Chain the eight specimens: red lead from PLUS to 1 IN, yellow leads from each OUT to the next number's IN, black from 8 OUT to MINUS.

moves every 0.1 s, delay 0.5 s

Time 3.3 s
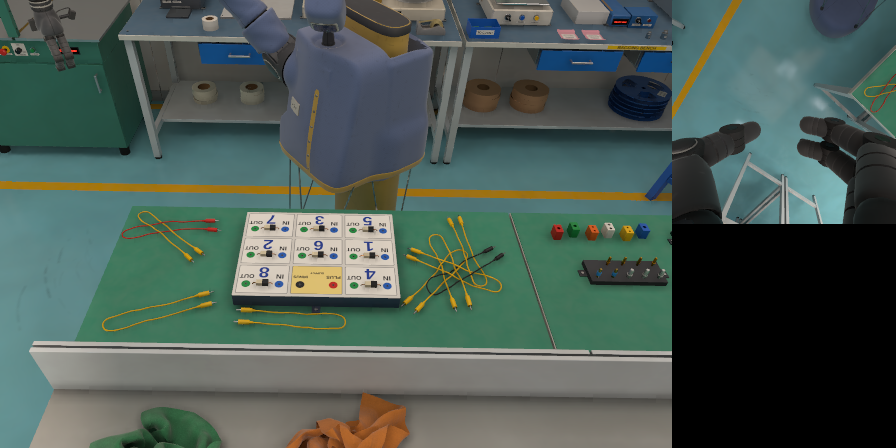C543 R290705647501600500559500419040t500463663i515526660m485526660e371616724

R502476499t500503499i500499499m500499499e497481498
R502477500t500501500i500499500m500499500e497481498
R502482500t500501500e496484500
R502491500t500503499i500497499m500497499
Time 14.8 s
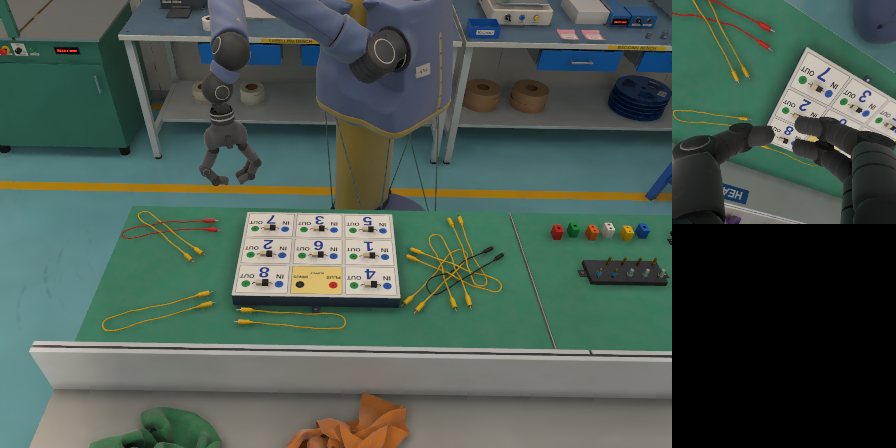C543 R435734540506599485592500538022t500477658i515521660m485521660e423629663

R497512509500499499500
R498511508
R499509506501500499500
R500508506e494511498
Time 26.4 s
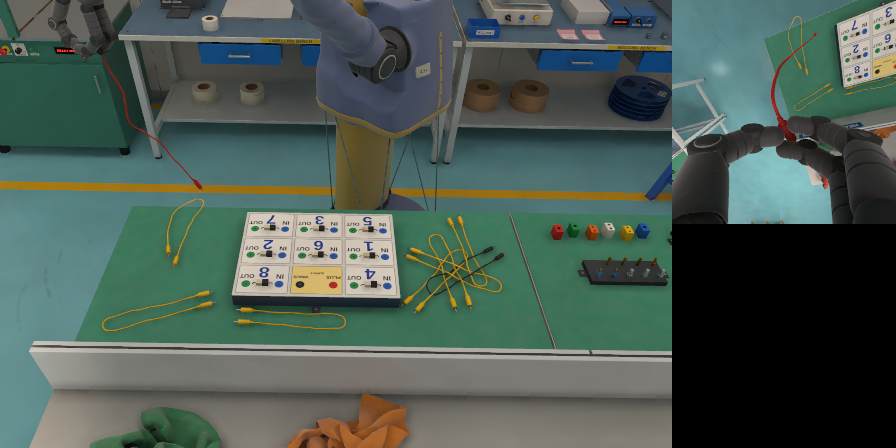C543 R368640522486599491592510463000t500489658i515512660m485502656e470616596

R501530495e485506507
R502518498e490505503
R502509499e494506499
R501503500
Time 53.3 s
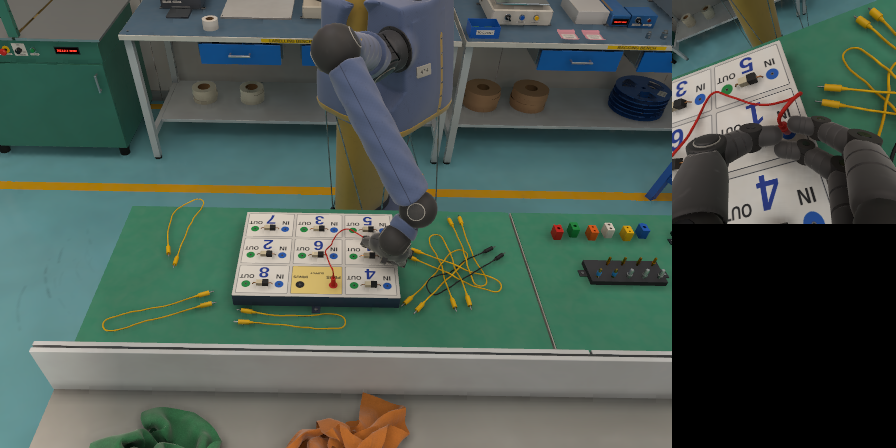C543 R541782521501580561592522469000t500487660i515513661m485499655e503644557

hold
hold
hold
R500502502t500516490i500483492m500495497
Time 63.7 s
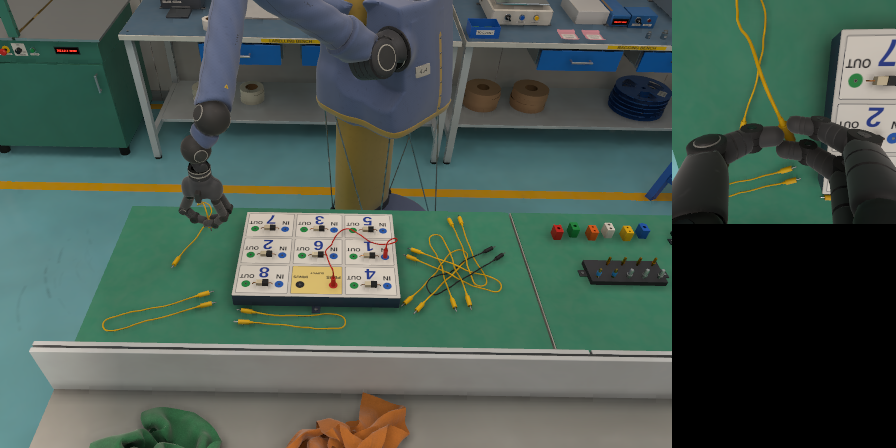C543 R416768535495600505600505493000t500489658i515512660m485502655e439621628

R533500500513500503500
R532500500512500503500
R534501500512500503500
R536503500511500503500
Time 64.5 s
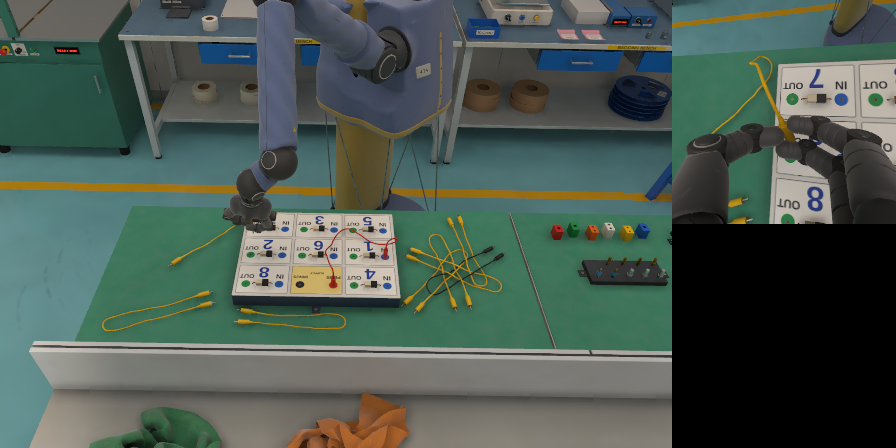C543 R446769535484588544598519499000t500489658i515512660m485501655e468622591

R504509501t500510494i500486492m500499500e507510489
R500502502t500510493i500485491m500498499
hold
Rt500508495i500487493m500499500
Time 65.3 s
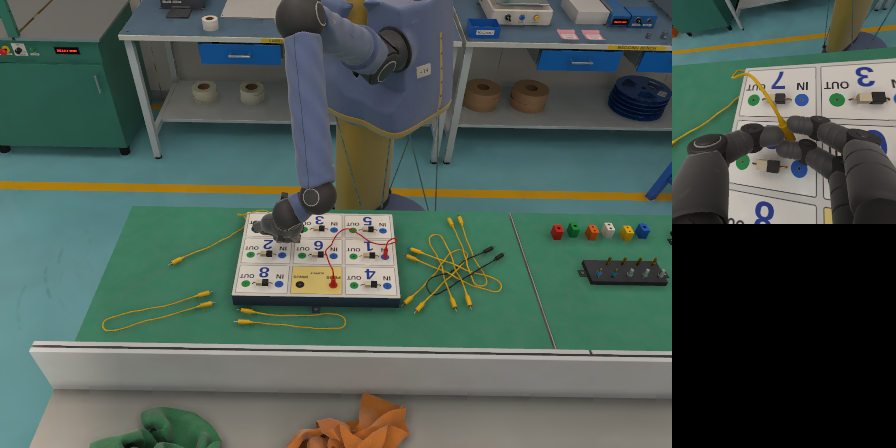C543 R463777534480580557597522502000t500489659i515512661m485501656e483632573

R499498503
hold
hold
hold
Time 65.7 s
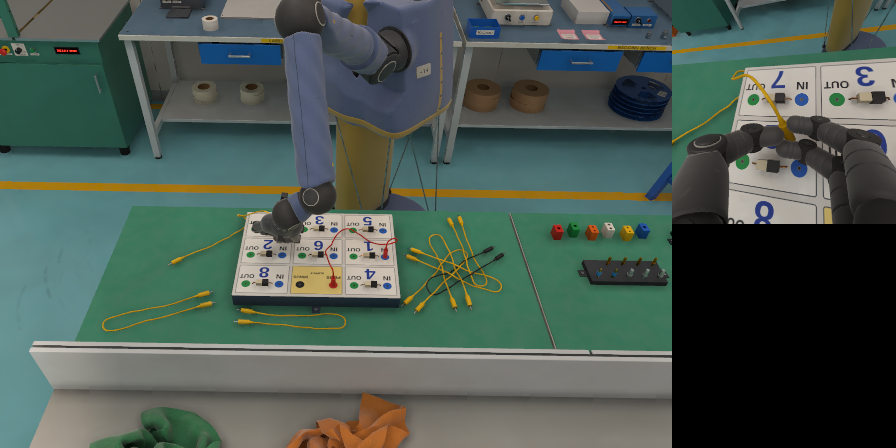C543 R463777534480580557597522502000t500488659i515512661m485501656e483632573

hold
hold
hold
hold
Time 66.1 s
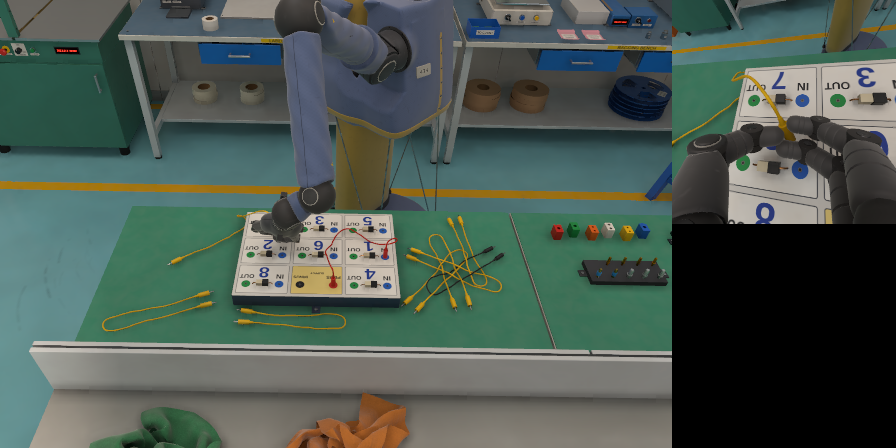C543 R462777535480580557597522502000t500488659i515512661m485501656e483632573

R501499496501500501500t500507495i500488493m500501500
R503500490502500501500t500506496i500489493
R505502486504500501500t500505497i500490494m500502501
R505503485504500502500
R503506488503500501500t500504498m500503502
R501508494i500491495
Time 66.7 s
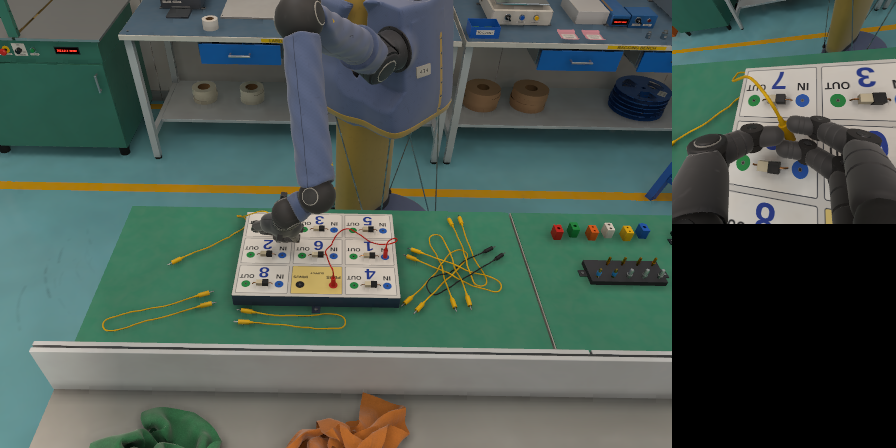C543 R462777534480580557597523502000t500488659i515512661m485501656e483632573

hold
R500500502t500503498
R500498502
Ri500490494
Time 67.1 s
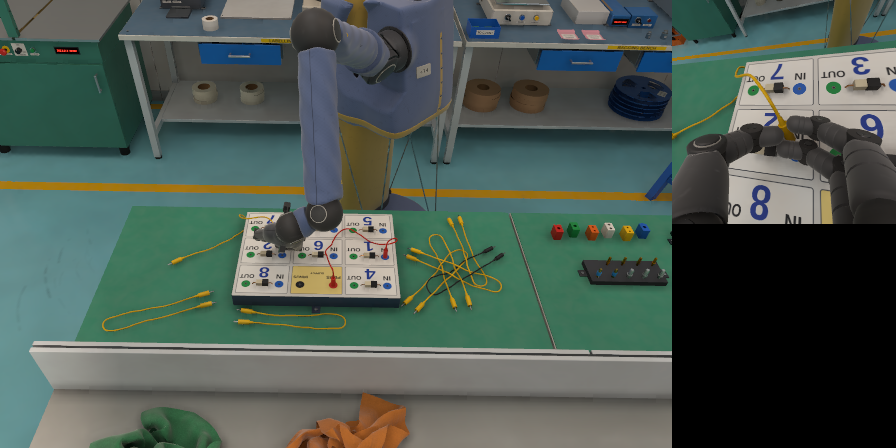C543 R464779527478576561597525504000t500488659i515512661m485502656e493637565

hold
R500499501
R501501501
R502502500
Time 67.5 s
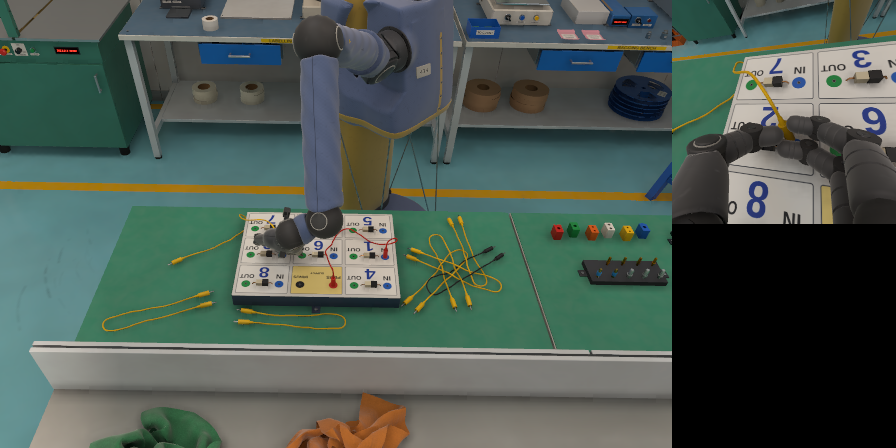C543 R464781527479576562597524504000t500488660i515512661m485503656e494641562

R502503499
R502503499
R501501499
R501499499m500503502
R502499498t500505497m500502502
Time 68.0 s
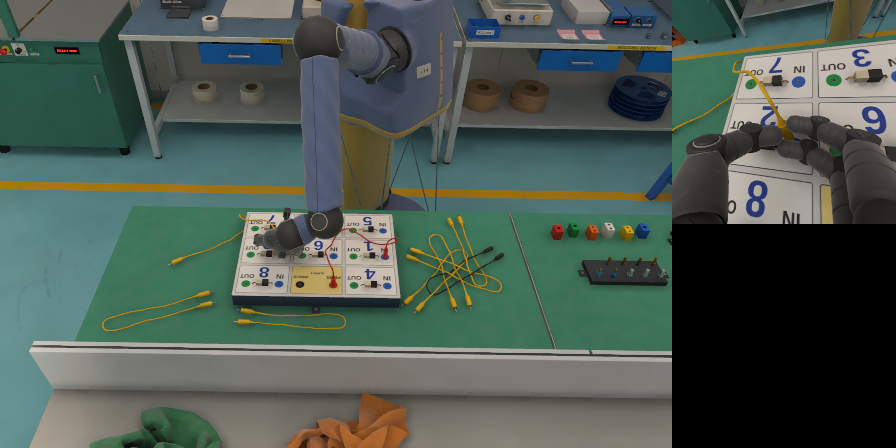C543 R464782526479576562597524504000t500487660i515512661m485503656e494641562

R502498497t500506497i500490493m500501501
R502497497m500499500
R503497496m500499500
R503498496
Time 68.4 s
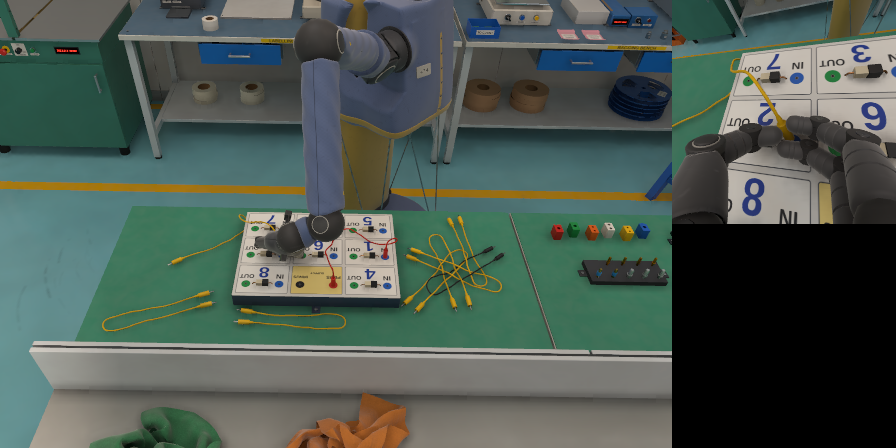C543 R465783525479576562597524504000t500487659i515511661m485503656e495642561

R503498496
R502498496
R502499497
hold
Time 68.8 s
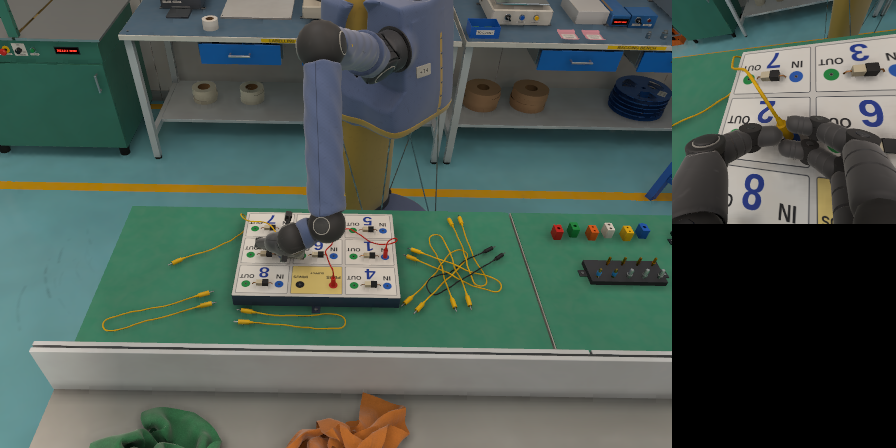C543 R465782524479575562597524504000t500487659i515511661m485504657e496643560

hold
hold
R500499501498500500500t500512493i500485491m500497498
R500499501497500499500t500519488i500480487m500492494
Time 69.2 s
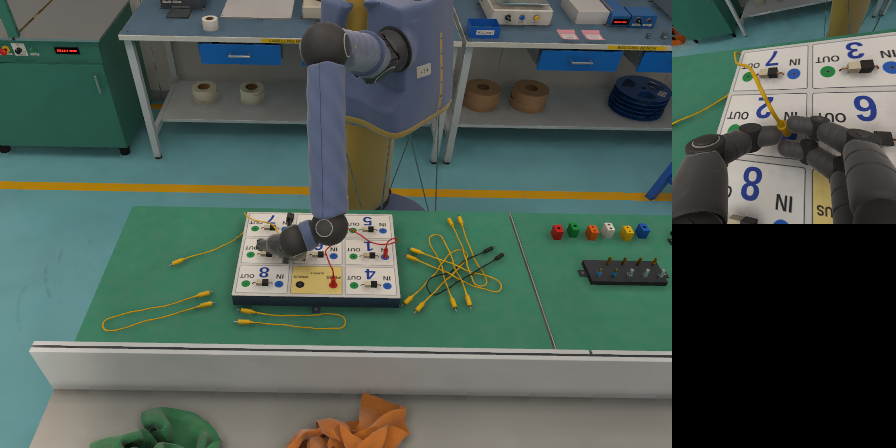C543 R466782522479575562597524504000t500486660i515512661m485503657e499644559

R500501501495500498500t500520487i500479486m500491494
R500503501494500498500t500521486i500477485m500492495
R500504501495500499500
R500505501496500499500m500494496
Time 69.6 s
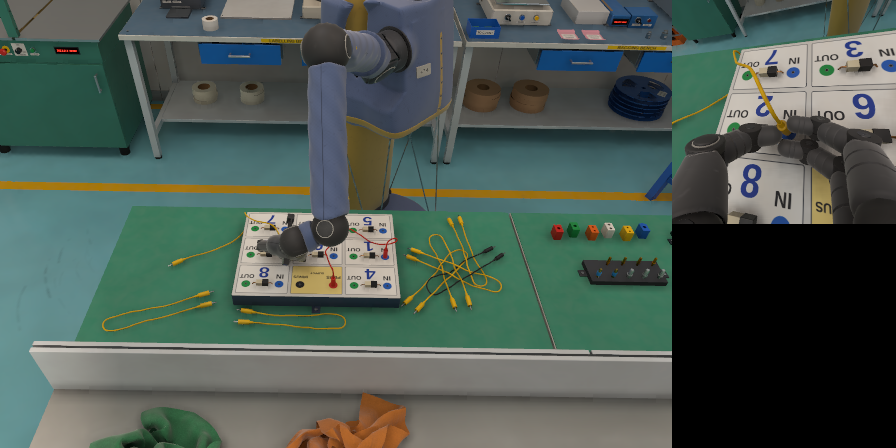C543 R467782521479576562597524504000t500486660i515512661m485503657e498643559

R500506502
R499508502
R499509502t500521484i500479488
R499509502
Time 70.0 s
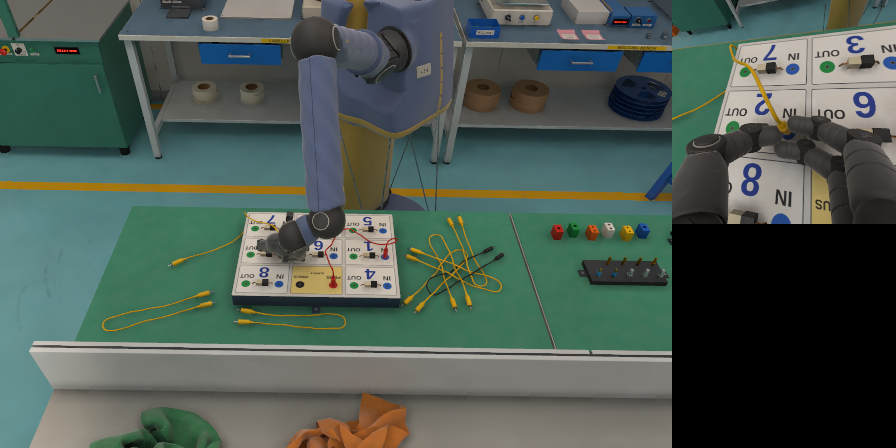C543 R467783521480579557597523503000t500487660i515513661m485499655e491641563

hold
hold
R500501501t500511493i500489495m500497498
R500499501t500500501i500499500m500500499
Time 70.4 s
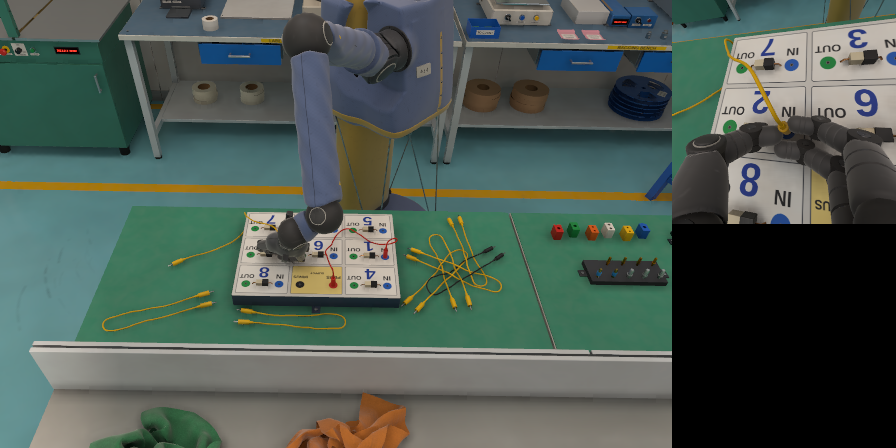C543 R467784522481581555598522502000t500487659i515513661m485499655e487641564

R499497501t500498500i500501500m500502500
R499496502t500497500i500502500m500503500
Rt500496499i500503499m500504500
R500496502t500492500i500507499m500513502
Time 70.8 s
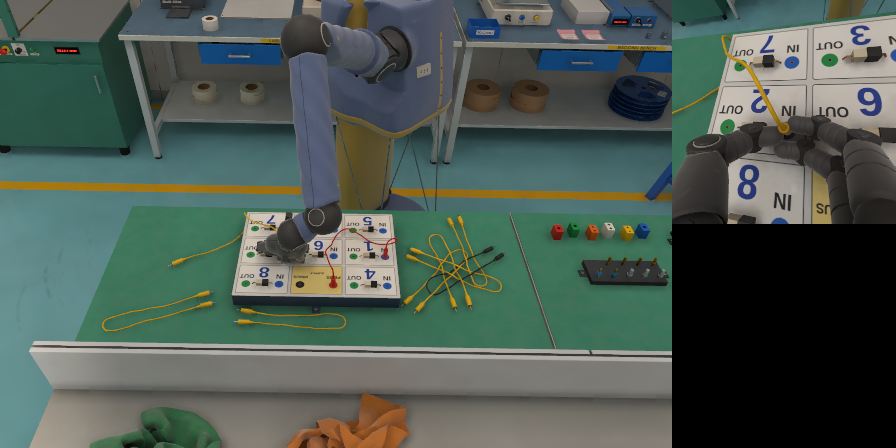C543 R466785522481582555598521502000t500488659i515513661m485499655e486642564

Rt500491500i500510499m500517504
Rt500494500i500506499m500515504
Ri500501500m500510503
hold
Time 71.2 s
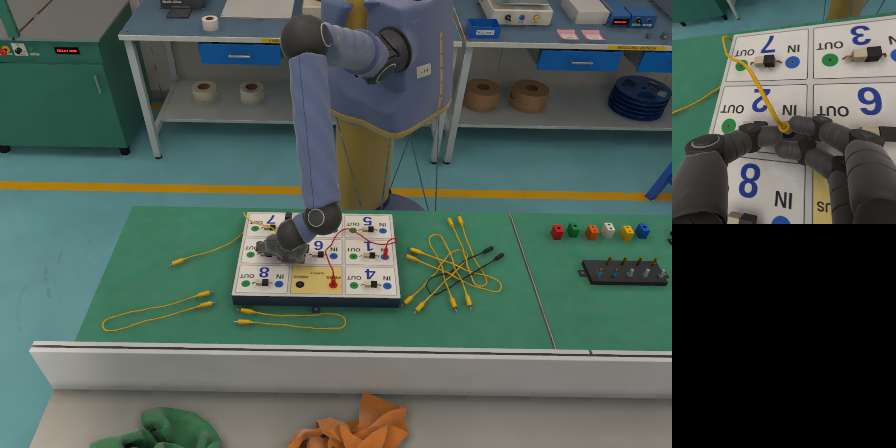C543 R466785521481582555598522502000t500486659i515515662m485501655e486641565

R500498501m500504502
R502491496i500499500m500504502
R504480492m500504502
R504463491499500500500m500501500
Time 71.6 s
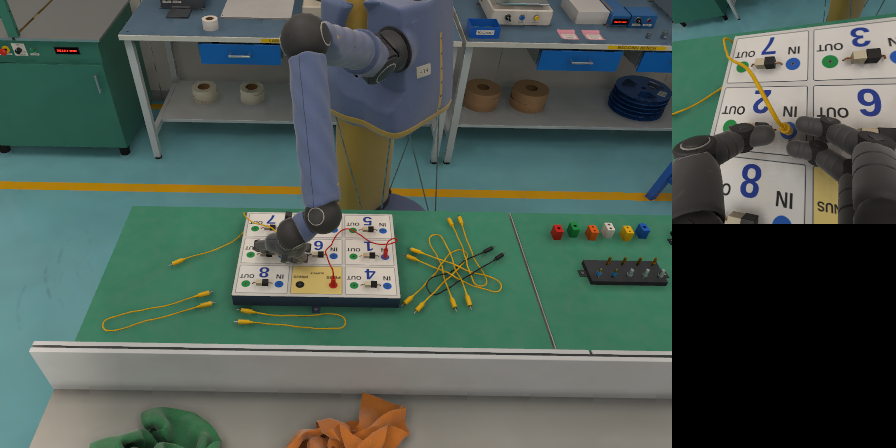C543 R466784522481582555598522502020t500477659i515523660m485516658e486641565

R501451494498502501500e522478506
R489452499494505505500e510474514
R476462503491509508500e490478521
R466476505488511508500e481482523
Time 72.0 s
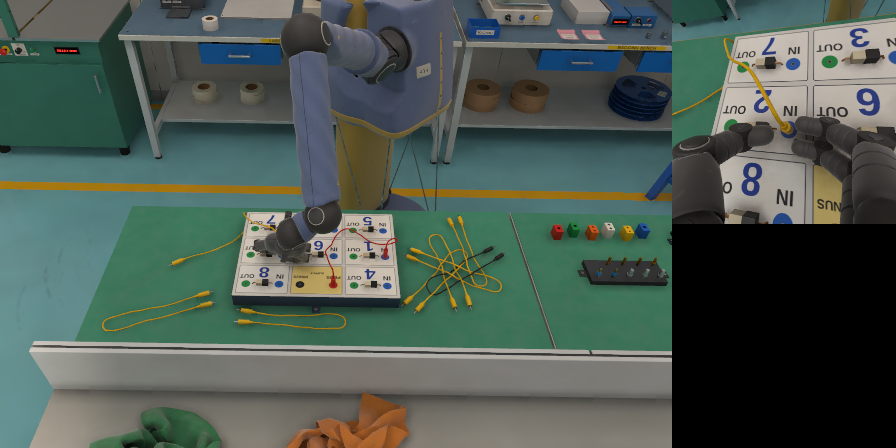C543 R466783521481582555598522502022t500476659i515522660m485521660e487640565

R461488506487512509500e477487523
R461494506487514510500e473491523
R461496506485515509500e474491524
R461497506484515509500e470493527
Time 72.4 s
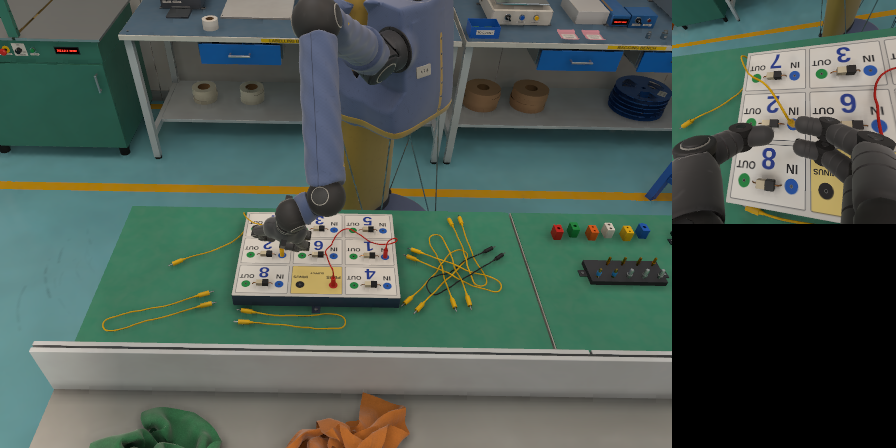C543 R465765517480584551597525497023t500477659i515522660m485522660e492629571

R462497507483515508500e463499529
R463498506483515508500
R464499506483516507500
R464500506483516506500
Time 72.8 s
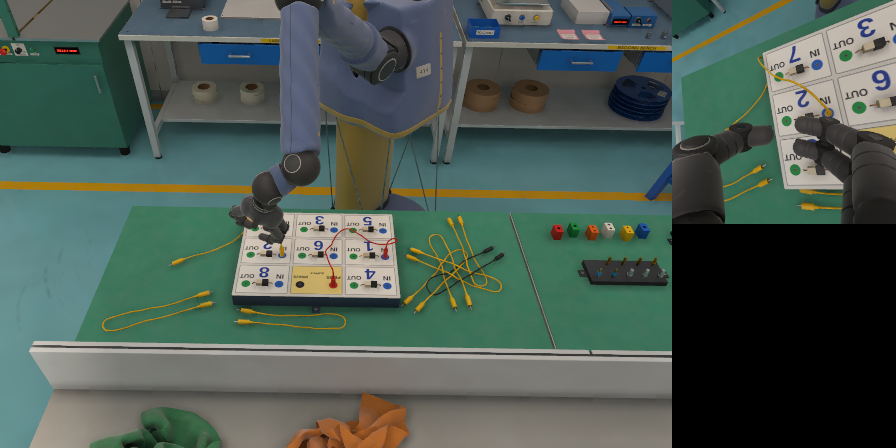C543 R449759519477589539590534473023t500477659i515522660m485522660e481620584

R463504506482517505500
R462510506481518505500
R462516506481517504500
R463523506481517503500
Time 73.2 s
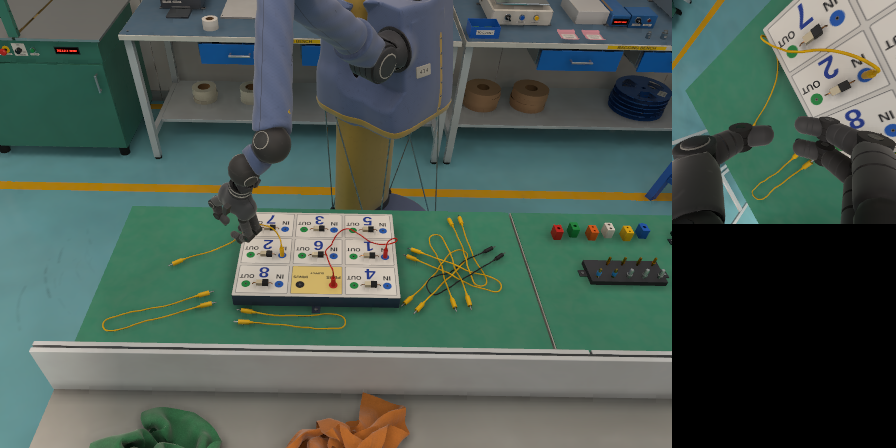C543 R432759520473594522576534445023t500477659i515522660m485522660e466617598

R464529506480517502500e465524523
R465534506481516501500
R467535505484513500500e474526510
R470535504489509500500e484523498
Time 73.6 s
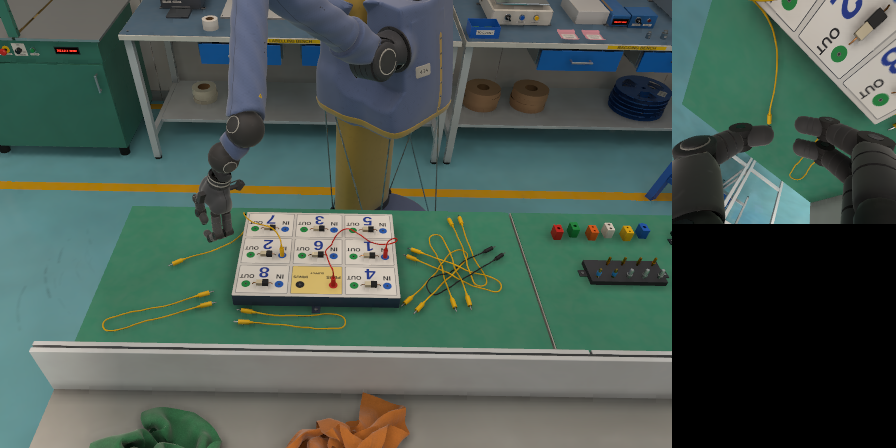C543 R415761522469595503555521419023t500477659i515522660m485522660e450619614

R476530503493505500500e488521493
R487521501e491518492
R495512501
R500505501
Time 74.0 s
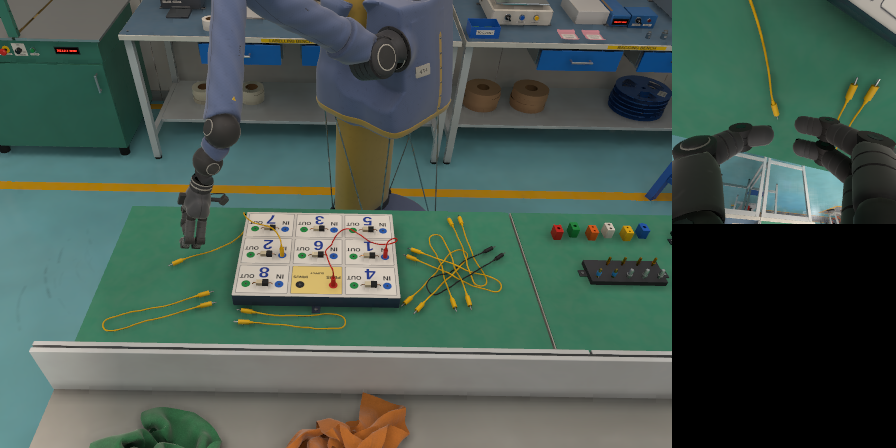C543 R397776523465592483529493404023t500477659i515522660m485522660e432631627

hold
hold
hold
hold
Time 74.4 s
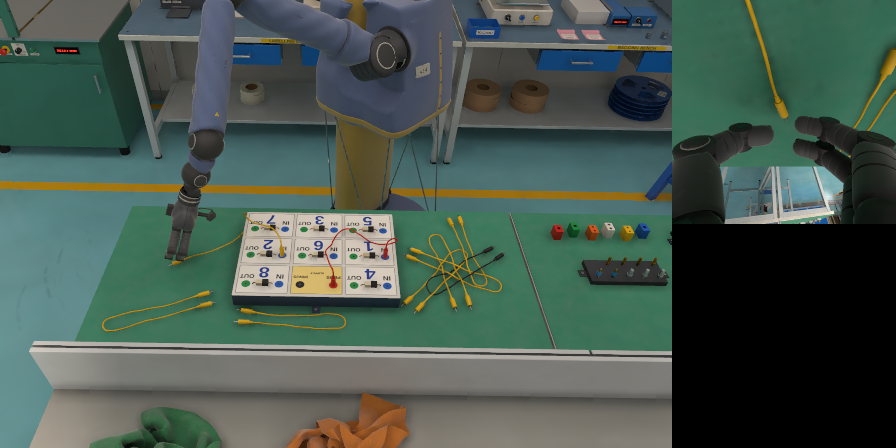C543 R388788524465591478522485404023t500477659i515522660m485522660e429635626

hold
R501498500
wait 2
R502504501500499501500
R503509502500498501500
R503513502500497501500
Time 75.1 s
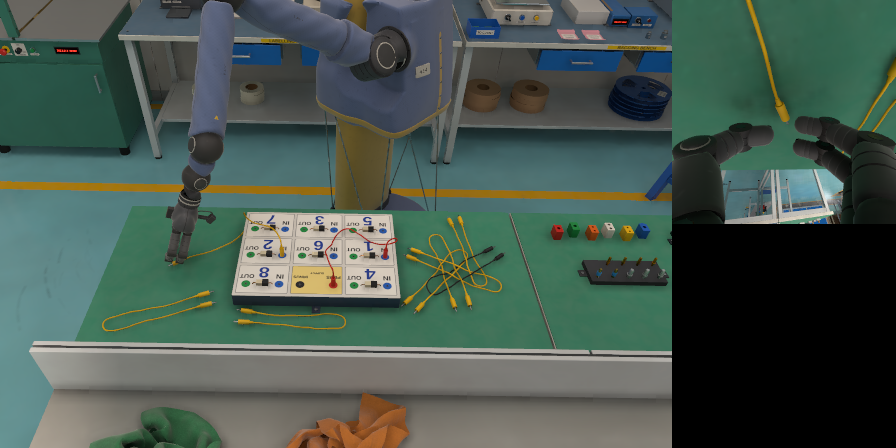C543 R388789524464591477522485404023t500477659i515522660m485522660e429636625

R503515501
R503512501500499500500
R501506501
R500501501
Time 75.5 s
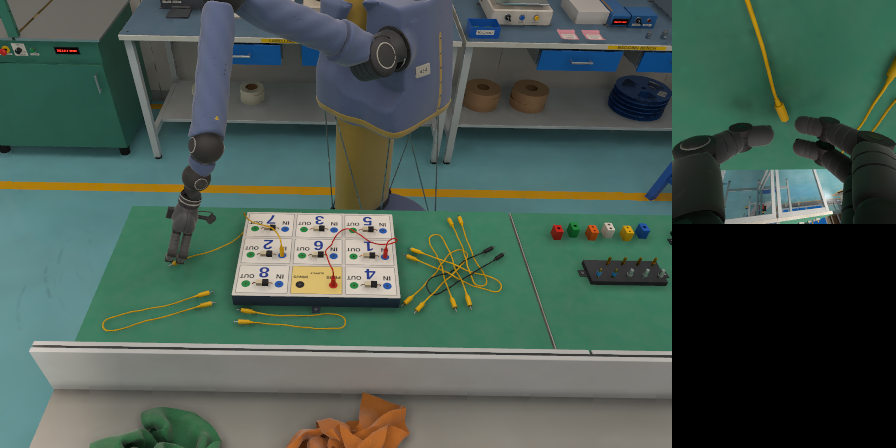C543 R388790524464591477523485404023t500477659i515522660m485522660e429637625

hold
Rt500505500i500496500m500496500
Ri500495500m500495500
Rt500505500i500495500m500495500
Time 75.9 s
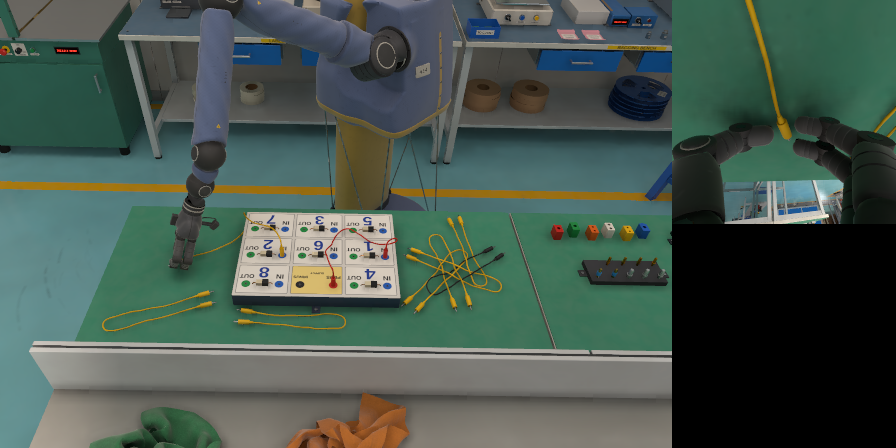C543 R389797524464590477526485405023t500477659i515522660m485522660e428640623

Rt500504500i500495500m500495500
Ri500495500m500495500
Rt500503500i500495500m500495500
Rt500503500i500496501m500501500
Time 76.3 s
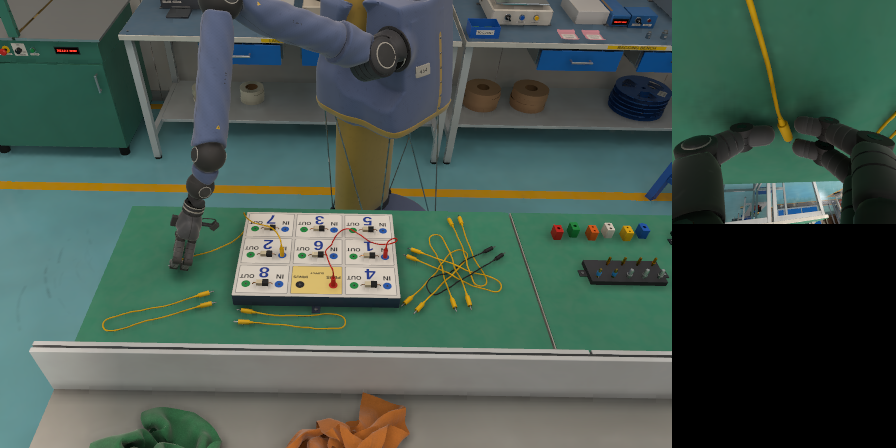C543 R389797524464590476526485405019t500479659i515520660m485520660e428640623

Rt500504500i500496501m500502500
Rt500500499i500500501m500499500
R500500501t500502498i500498499m500496499
Rt500504496i500496498m500494498
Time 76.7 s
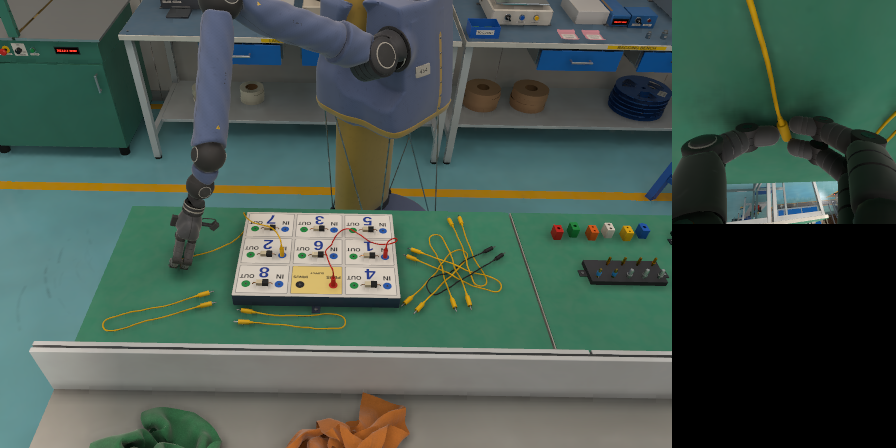C543 R389797524464590476526485405008t500484659i515514660m485514660e428640623

Rt500507496i500495497m500494497
hold
Ri500494497m500497499
Rt500507496i500493497m500499501
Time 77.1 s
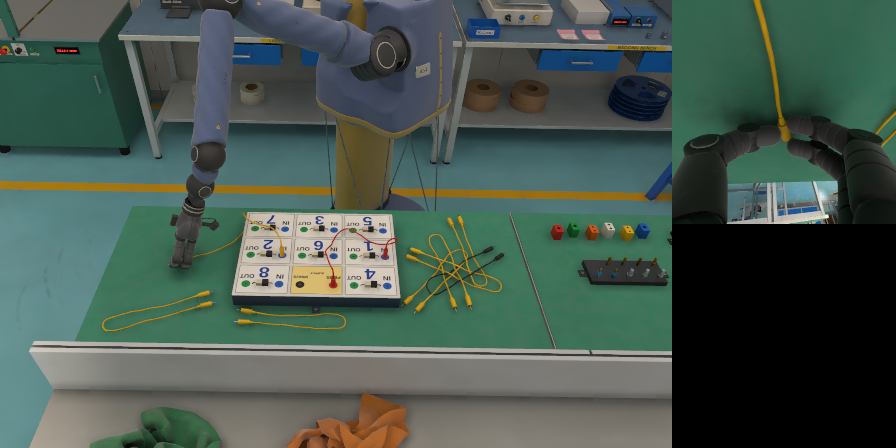C543 R389797524464590476526485405006t500485659i515512660m485514660e428640623

Rm500501502
hold
hold
hold
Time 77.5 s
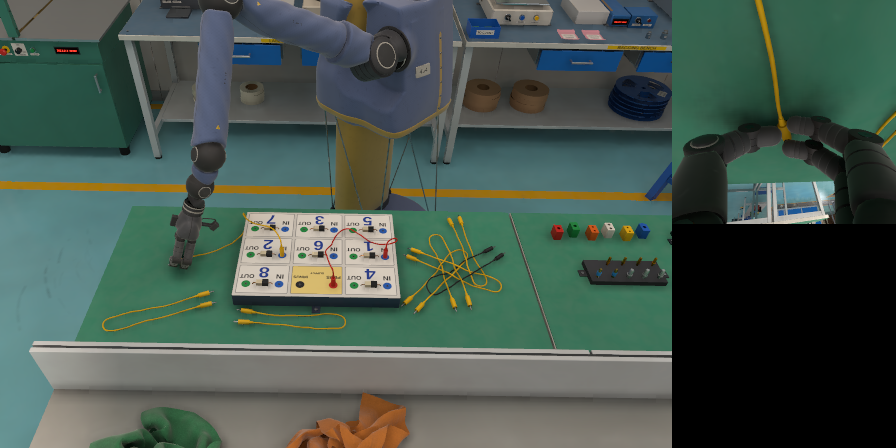C543 R389797524464590476526485405002t500486658i515513659m485508657e427640623

hold
R502490501t500508495i500490496m500500501
R505480501501500500500t500513491i500487493m500496498
R516467502502499499500t500510493i500488494m500498500
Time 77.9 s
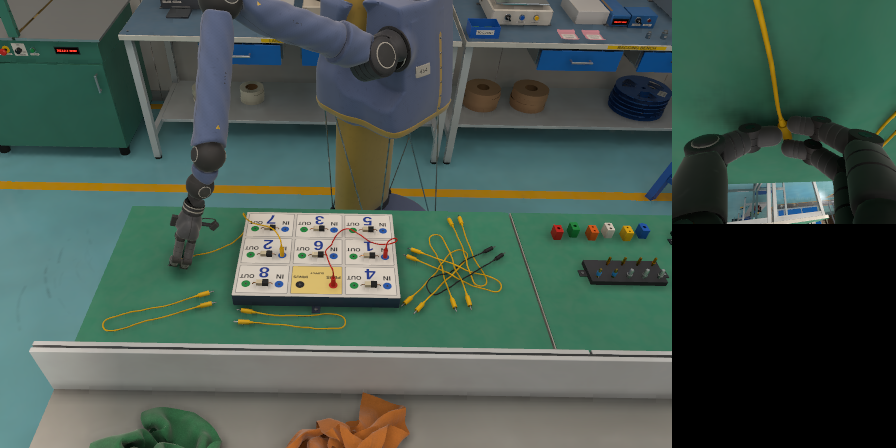C543 R389797524464590476526485405001t500486659i515513659m485508658e427640623

R529458502504498498500t500511493i500487493m500498500
R535454503507497497500t500511493i500486493m500500502
R538455503509497496500t500513492i500485492m500499501
R540457502510496495500t500514491i500483491m500498500
R541460502511495494500t500514489i500482489m500497499
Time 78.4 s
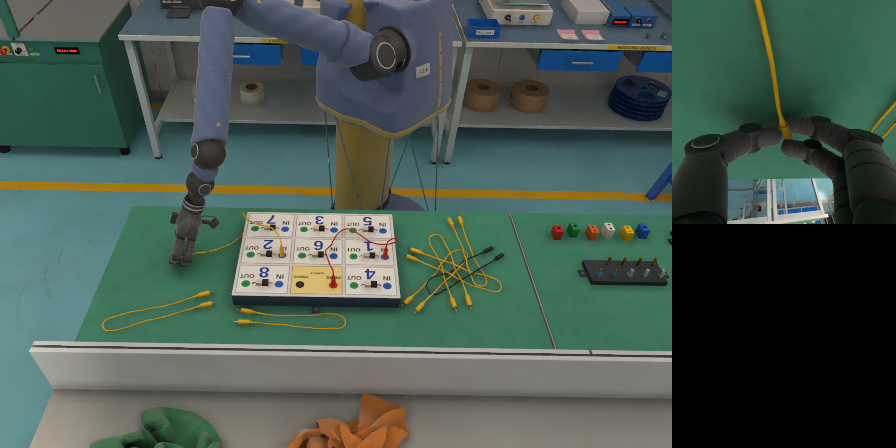C543 R390793524464591477526486404000t500487659i515513660m485507658e428638624

R545467503512495493500t500516489i500480489m500497500e522485484
R550474503513495493500m500499501e523488478
R553484503513494492500e520495474
R554491502513494491500t500514490i500482490m500501502
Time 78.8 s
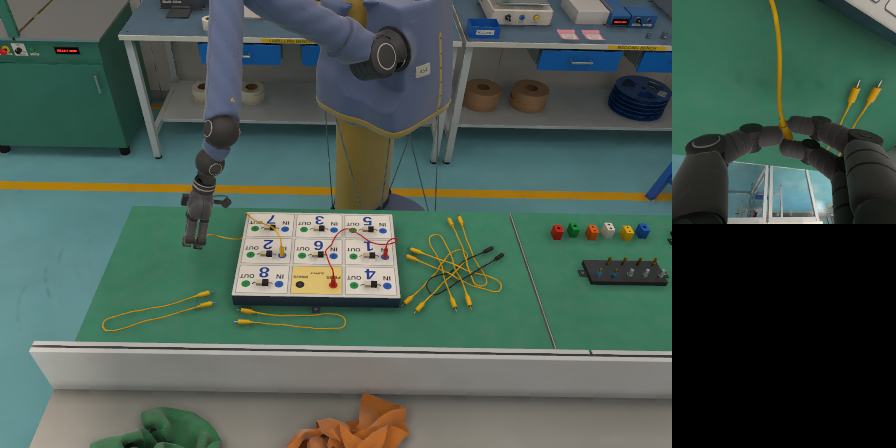C543 R404775526469594484529493405000t500488659i515513660m485505658e435626628

R554496503513494491500
R554499504513494490500
R554499504513494490500
R554499504513494490500
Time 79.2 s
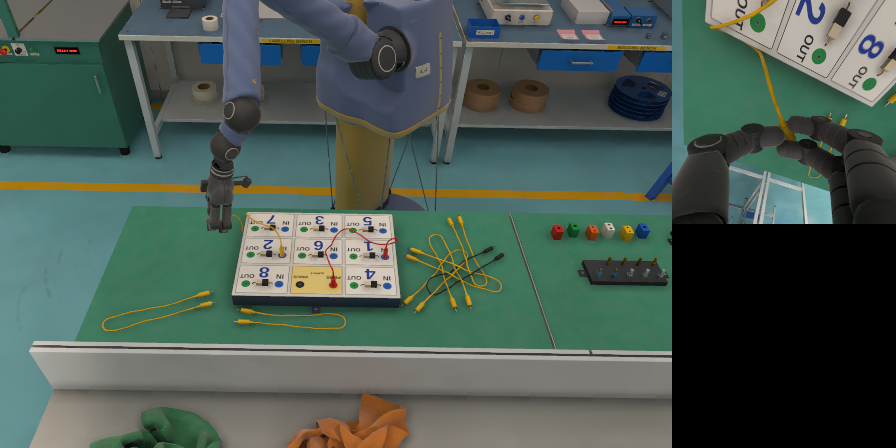C543 R424760527478597498537506407000t500489658i515513661m485502657e445617625

R555500504513494489500
R554500504512494489500i500481488m500502502e519511465
R554500504512494488500e520511466
R555500505512494488500
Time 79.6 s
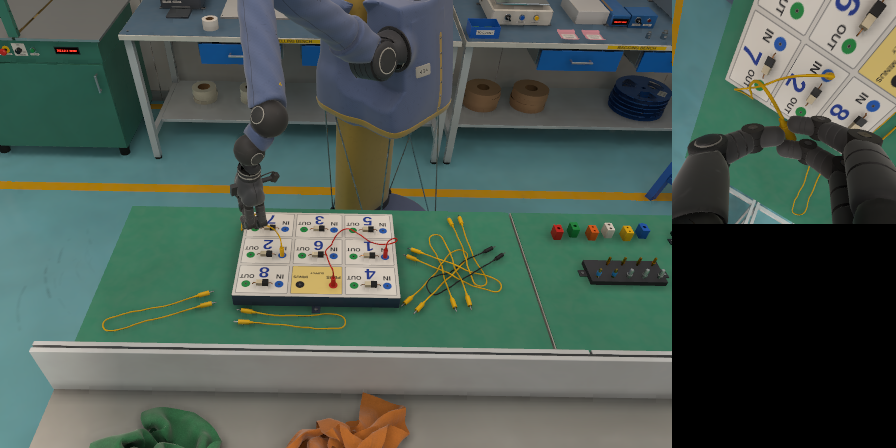C543 R448758529489598515547518413000t500490659i515513661m485502657e452616615

R555500505511495488500
R556500504510496489500
R557501505510496489500m500503503
R556503505509496489500
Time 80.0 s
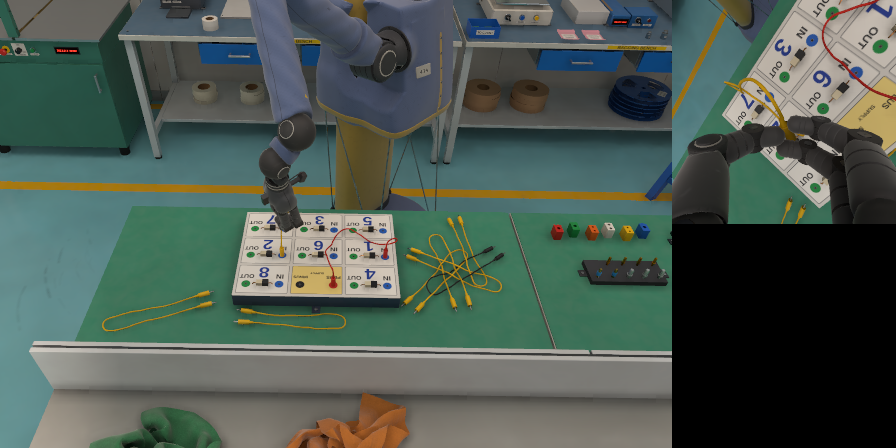C543 R471759530501594533558526423000t500490659i515513661m485502657e460619602

R554512505508496490500e511525470
R548523504507497491500e508531469
R532531502505499493500
R514534501503500495500
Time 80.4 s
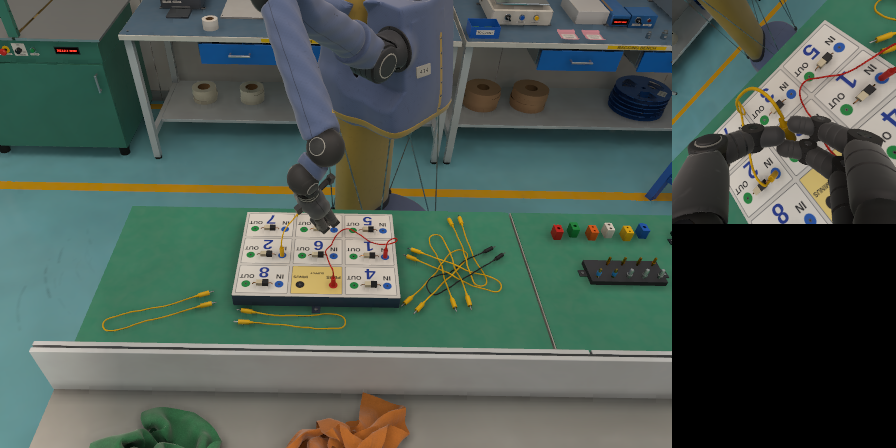C543 R496759532512587548568528432000t500490659i515513661m485502657e467623591

R504526501501500497500
R501515501i500480487m500504504
R501506502
Rt500511492i500482488m500507505
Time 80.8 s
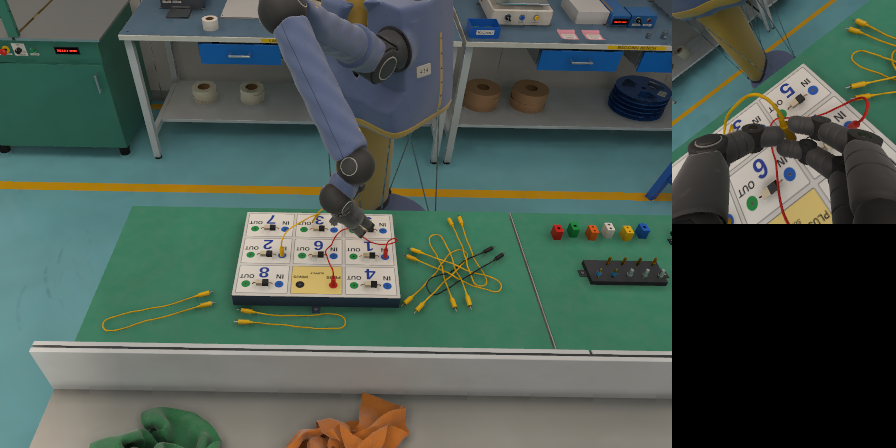C543 R519764534519578559576527440000t500490659i515513661m485502658e473632579

Rt500510493i500483489
hold
hold
hold
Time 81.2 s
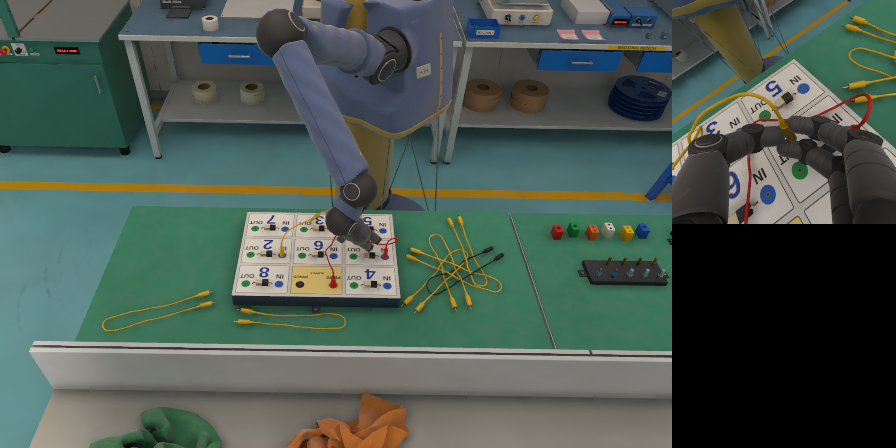C543 R523776534522575562577526442000t500490659i515513661m485502658e471642573

R499498502
hold
hold
R500498502
